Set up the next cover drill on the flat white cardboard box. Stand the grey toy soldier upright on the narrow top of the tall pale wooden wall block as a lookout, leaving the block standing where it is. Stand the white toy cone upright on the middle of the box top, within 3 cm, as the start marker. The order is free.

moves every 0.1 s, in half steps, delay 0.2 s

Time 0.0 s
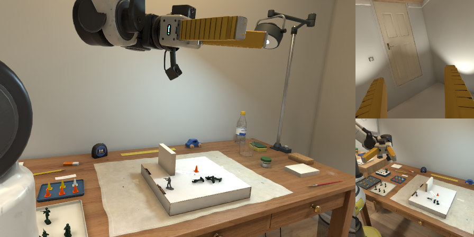C511 R531482342584507447553495584111e448417294

hold
R495514513510500498500
R487534534529498492500
R478552552545498488500
R475562562557498487500
R473564563564500487500
R475562562568502486500
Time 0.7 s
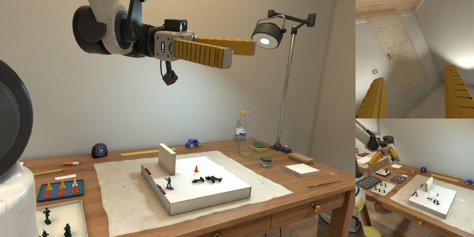C511 R527492351586514451551467580111e450418303

R477558558568504489500
R478556555569506490495
R478554552569508493500
R478552552568510496487
R480550551567514497500
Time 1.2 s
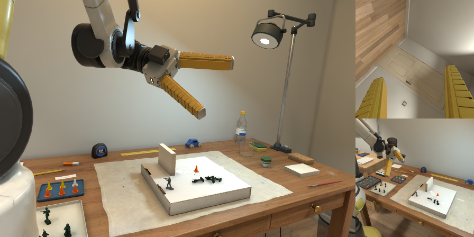C511 R520508367587531462546421540111e451420315

R480550551567516497479
R479550549565518498500
R479550549566520500491
R480550548564522501500
R480550548564524504489
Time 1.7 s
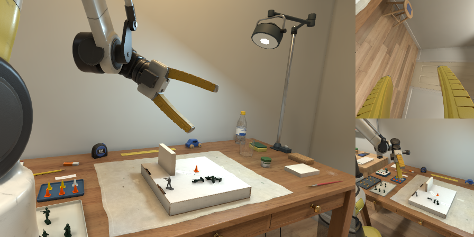C511 R514523382583549473542413474081e451422322

R478552552562526505500
R477550551561528506490
R476554553562530508500
R476554553560532509489
R478558555559534510500
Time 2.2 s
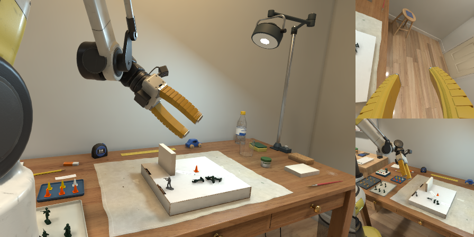C511 R509535395577562483532441426061e451425330

R475562559558538513488
R472568561556538514500
R472574564555540515497
R472578564542532514500
R477580558523518508500
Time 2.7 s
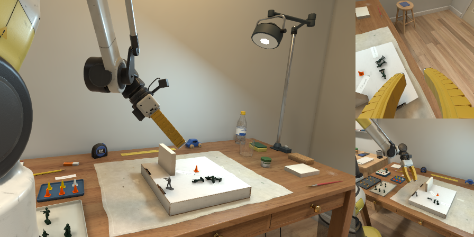C511 R501555412565576495500493400037e452432343

R482572540508506504500
R488560521502500503500
R496540508
R501518502
R500504500
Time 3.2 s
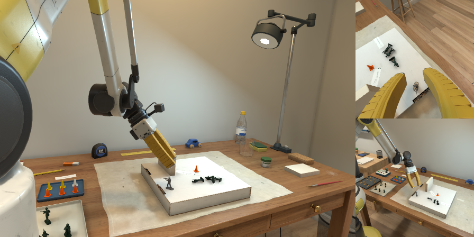C511 R498571420563577497495500400037e452443357

hold
hold
R501512502
R504532502
R502544503500498500500
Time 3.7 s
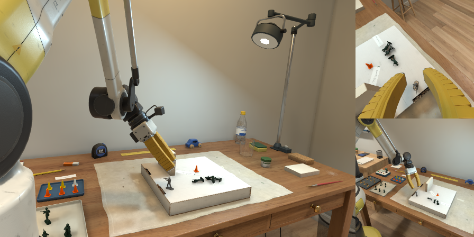C511 R498572420563578497495500400037e452444358

R502544503
R501538502
R501534502
R501528502
R501522502
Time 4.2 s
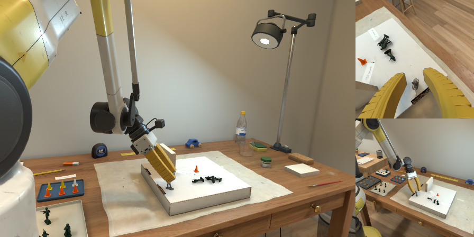C511 R499583421563578498496500400037e453452365

R500518500
R500514500
R500508500
hold
R500500500500500500470
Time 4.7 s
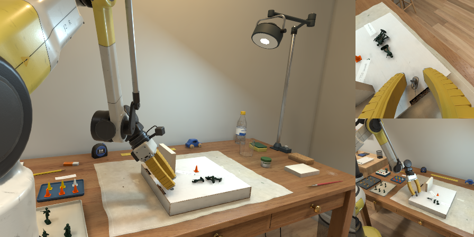C511 R499587421563578498496500400037e454456367

hold
hold
hold
hold
hold
hold
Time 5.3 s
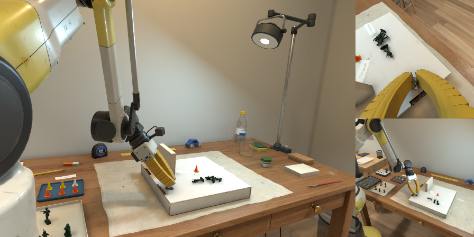C511 R499587421563578498496500400007e454456368

R500484500
R500462500
R500448500500492500500
R500446503500478500500
R500452507500466500500
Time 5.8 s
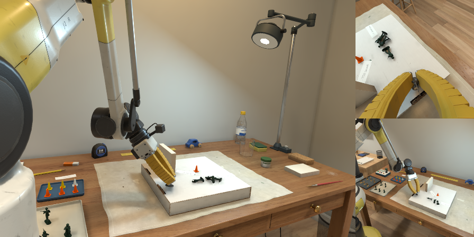C511 R499582421563578498497500400007e453450363

R500458510502462499500
R499462516502462499500
R497466520502460499500
R496472522500460500500
R497476524500462500500
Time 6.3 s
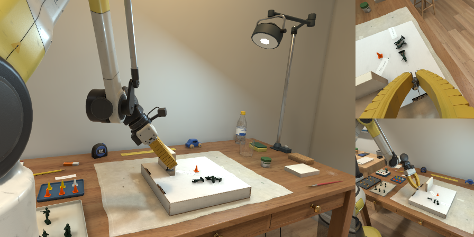C511 R499570424560578517528500404007e454439352

R497478527502462499500
R496482530503460500500
R496486530501460502500
R495488531500460500500
R495490531502460499500
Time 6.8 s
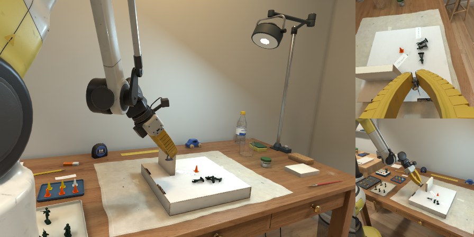C511 R498564431550578538560500420007e456434346

R495492531503462500500
R496494532501460502500
R496494532500460500500
R494494533500462500500
R493496532501462502500
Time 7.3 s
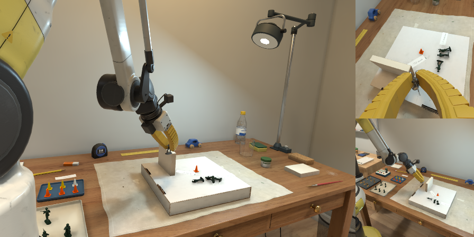C511 R496562439534578553585500447007e460433343

R494496533501460502500
R495494535501460502500
R494494536500460500500
R492494537502462499500
R492496540501462502500
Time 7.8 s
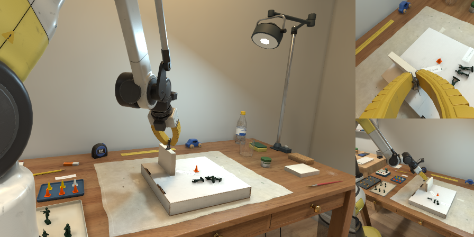C511 R495560450510578562599500484007e465435344

R492496545501460502500
R494502543501470502500
R494510541501484502500
R495510528
hold
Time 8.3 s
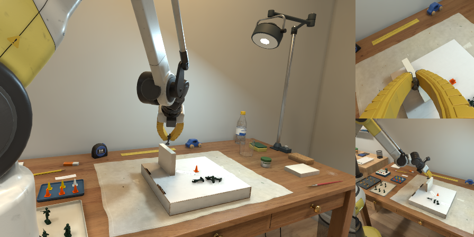C511 R493560460493578562599500511007e470440349

R500500500
hold
hold
R500506500503500493500
R498516501505500487500
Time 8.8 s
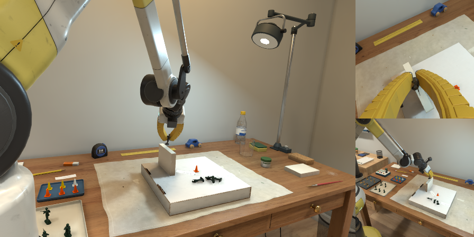C511 R493561462492578562599500512007e470441350

R498520501505500487500
R500516500503500493525
R500510497500500497500
hold
hold
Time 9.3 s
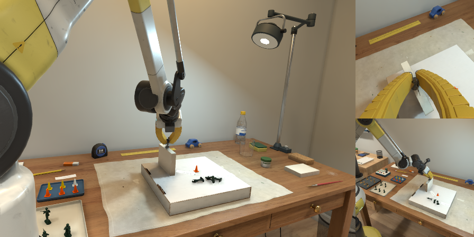C511 R493564462498576565599492512007e469443352

hold
hold
hold
hold
R500474500
R496446501
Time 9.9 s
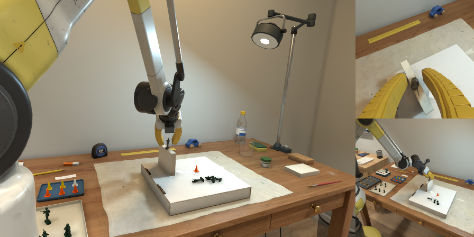C511 R493564462498576565599492512033e469443352

R478430493
R458430488500496500500
R429466479501484502500
R408508474500474503497
R398534474500466503500
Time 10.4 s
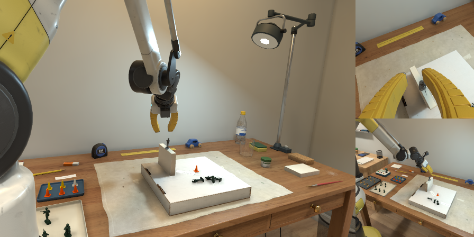C511 R484550459495576564598492517033e463433343

R400542473498460504494
R404542472498458504500
R411542475497460502490
R412542476497460502500
R414540475496458505495
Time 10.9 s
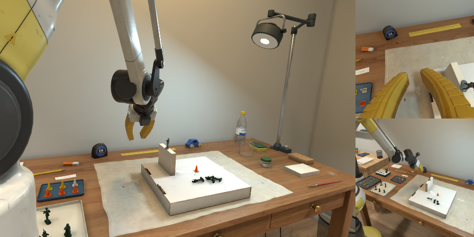C511 R458560453473577558587494548023e460436347

R416540474496458505500
R414540472497460502496
R410542473497460502500
R410542473495460503497
R403546470496458505500
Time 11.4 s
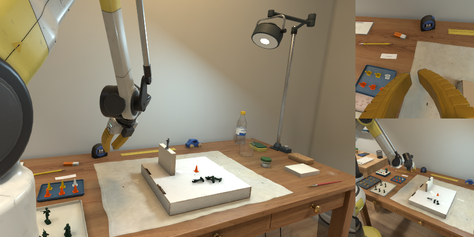C511 R436571446454577543565497576016e457443356

R400550470498462504500
R409554471497472502500
R425556477498482501500
R451554486
R475548493498496501500
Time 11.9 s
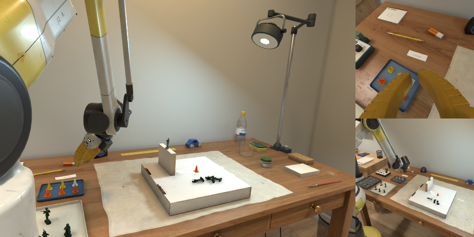C511 R410586439442577527541499591014e449453366

R493530497
hold
hold
hold
R500518500
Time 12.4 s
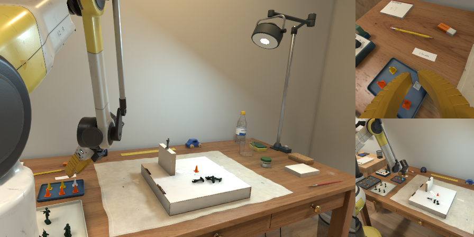C511 R409591438441577526540500592014e447459370

R497534500
R497536500
R500530500
R500520500
R500514500
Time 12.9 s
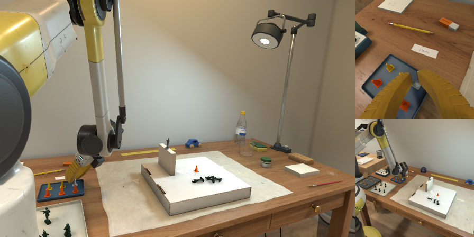C511 R408598438441577526540500592014e447465374

hold
R500502500
R500500500500500500494
hold
R500500500
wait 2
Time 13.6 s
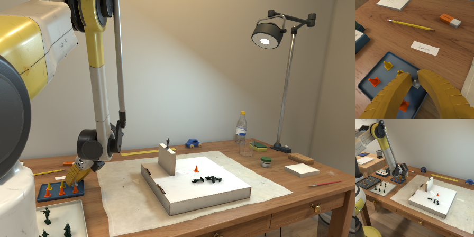C511 R408600438441577526540500592014e447466374

hold
hold
hold
R500500500500500500497
hold
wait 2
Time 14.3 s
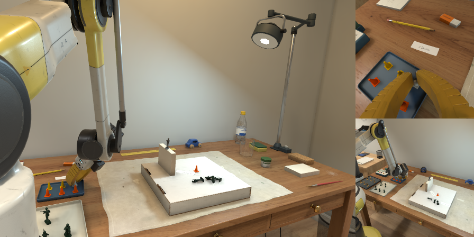C511 R408599438441577526540500592006e447466374

R498480501
R498454501
R500428500
R500412500500500500507
R500398500500504500500
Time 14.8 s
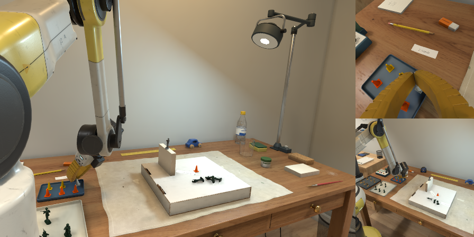C511 R408593439441577525540500592000e447459370

R500426500500506500500
R500468500
hold
hold
hold
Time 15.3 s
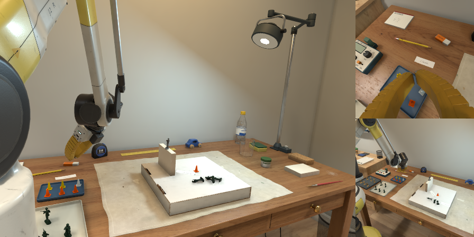C511 R408576439443577526542500591005e446447361

R502512499500486500503
R506524498499472498504
R507526500500468497500
R506522498500468497500
R505520497499466498500
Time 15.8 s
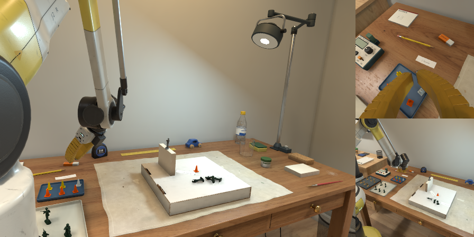C511 R409579439440578519530500595009e448451364

R506520498499466498503
R504520499500468497500
R503520498500468497500
R503522498499468498500
R504524499499468498500
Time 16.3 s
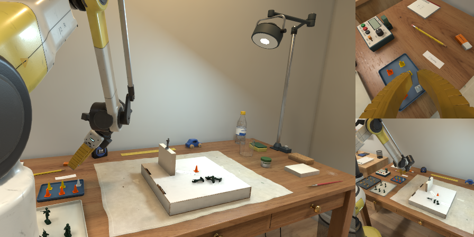C511 R410585438439579501500499600012e449459370

R504528499500474497500
R503528498500482497500
R502518499499490498500
hold
R500500500
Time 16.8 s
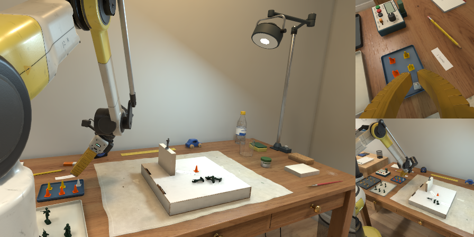C511 R411591437441580486477500597012e448467375

hold
R500502500
R500516500
R502530499
R502534499
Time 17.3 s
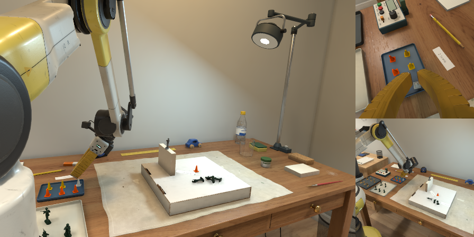C511 R411593437442580486476500597012e448468375

R500530497
R499520498
R500512500
R500506500
R500502500
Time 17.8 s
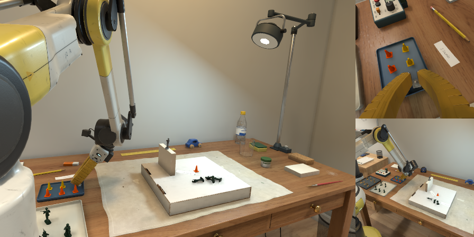C511 R411600437442580486477500597012e448473378

R500500500500500500494
hold
hold
hold
hold
hold
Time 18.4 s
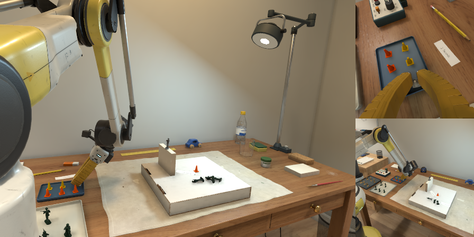C511 R411600437442580486477500597007e448473378

hold
hold
R500482500
R500458500
R500434500
R500420500
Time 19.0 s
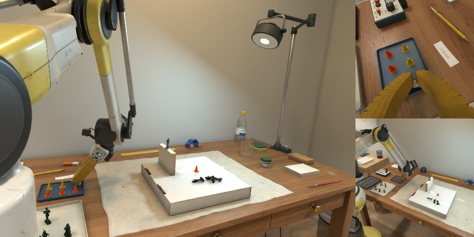C511 R411596437442580486477500597007e448470376

R500404500500508500500
R500392500500518500500
R511394502501528502500
R525404504501536502500
R547424508501540502500
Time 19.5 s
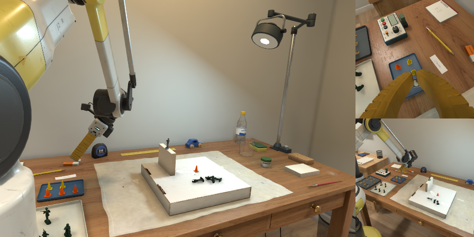C511 R412570437441580493488500599007e449450364

R565448508501540502500
R577470512501540502500
R579486511500538500500
R579496511500538500500
R579500511500538500500
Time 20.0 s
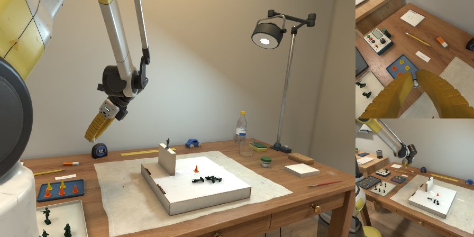C511 R429557440442580515524500597007e456438351

R579500511500540500500
R576500510500540500500
R573500510500538500500
R575500509500540497500
R576500510500540497500
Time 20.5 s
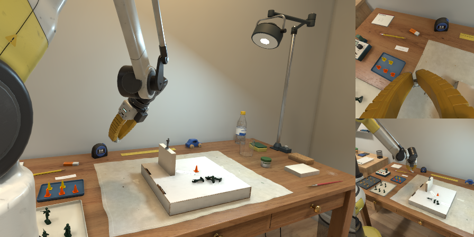C511 R450557442450579534557501582007e462436346

R573500510499538498500
R573502510500538500500
R577502509502540499500
R577500509500540497500
R577498509499540498500
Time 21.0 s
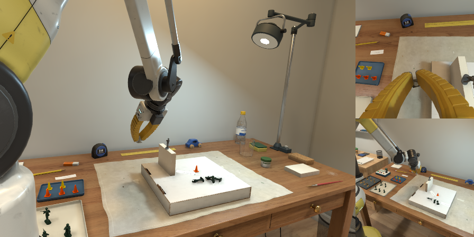C511 R473557445467580551584500554007e467434343

R580500510500540500500
R583500510502538499500
R584500512500538497500
R589502511499540498500
R595510509499540498500
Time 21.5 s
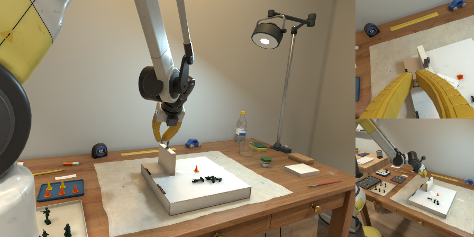C511 R492557447485580559597500524007e470434341

R596522511499538498500
R586548511500534497500
R566576507500528497500
R539590504
R517590503499506498500
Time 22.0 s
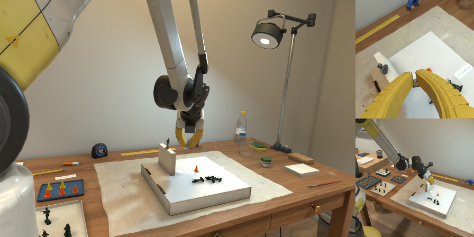C511 R515567449504580560600500492007e478442348

R504576499
R500558500
R499530498
hold
hold
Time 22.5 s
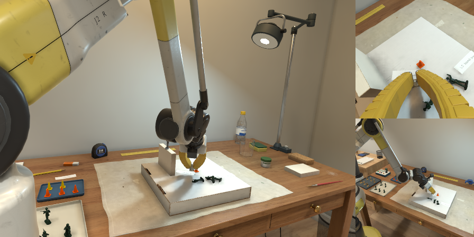C511 R517584449507580560599500490007e483454357

hold
R500510503
R500518503
R500518503
R500514503
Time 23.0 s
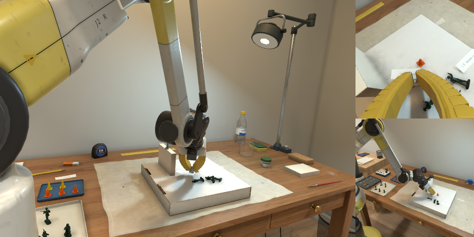C511 R517586450507580560599500490007e484455358

R500510503
R501508502500500500509
R500504500
hold
hold
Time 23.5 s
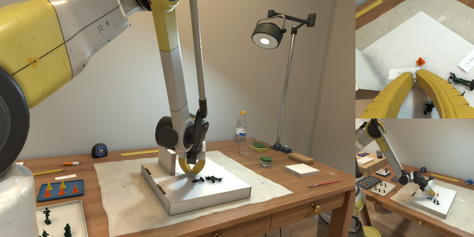C511 R517589450507580560599500490007e485458360

hold
hold
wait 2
R500476500
R500450497
R498428487
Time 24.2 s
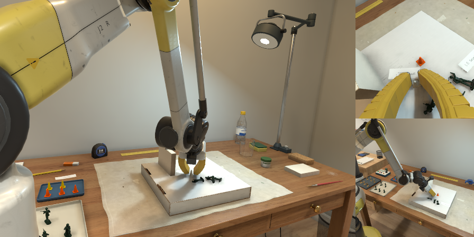C511 R517587450507580560599500490016e484456359

R497414475500500500540
R495412452501500502540
R496422435503500500540
R494436433502500499540
R494450443500500500540
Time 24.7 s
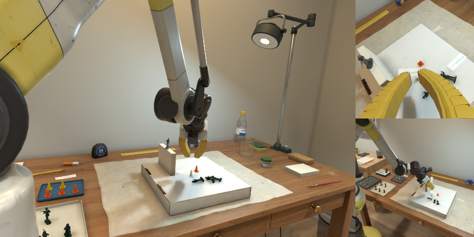C511 R516564438506580560599500490022e478439344

R497472468500500500540
R499492488500500500540
R500502500500500500540
R500502500500500500540
R500500500500500500535
